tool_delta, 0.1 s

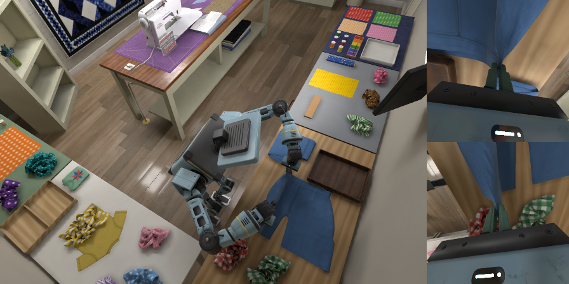R 166 1377 387, 0 100 0, 85 -1 -52, 7. L 393 1485 756, 0 100 0, -85 0 53, 7. Base. Camera 1576, -6 82 56, 100 8 0

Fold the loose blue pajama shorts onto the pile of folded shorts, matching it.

R500500500500500500501 L500500500500500500499 B500500500
